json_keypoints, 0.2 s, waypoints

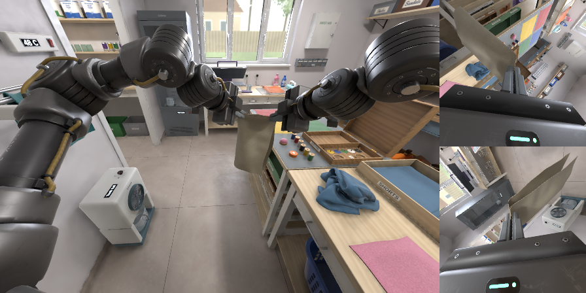R 610 -49 1257, 71 43 -56, -61 0 -79, 2. L 610 59 1258, 72 -42 -56, 61 0 79, 2. Base. Camera 137 20 1451, 80 19 -57, 23 -97 0
{"right": {"points": [524.4, -100.7, 1323.4, 616.8, -49.4, 1265.4, 603.2, -49.5, 1247.9]}, "left": {"points": [523.4, 108.8, 1324.6, 616.3, 58.8, 1266.4, 602.7, 58.8, 1248.8]}, "base": [0.0, 0.0, 0.000]}

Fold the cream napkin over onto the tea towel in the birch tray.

{"right": {"points": [523.4, -100.8, 1323.9, 615.3, -49.7, 1265.2, 602.8, -49.8, 1249.1]}, "left": {"points": [522.4, 108.8, 1325.0, 614.8, 59.0, 1266.0, 602.6, 59.0, 1250.2]}, "base": [57.8, 0.0, 0.001]}
